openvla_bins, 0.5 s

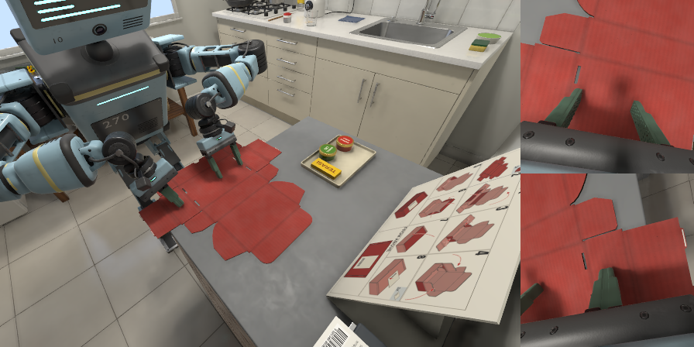R -236 82 672, 47 69 55, -68 68 -27, 0. L -101 -18 763, 35 85 39, -72 51 -47, 75. Base. Camera 532, -5 -71 -70

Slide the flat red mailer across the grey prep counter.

123 109 94 137 136 121 89 123 115 119 129 128 128 174 128 128 128
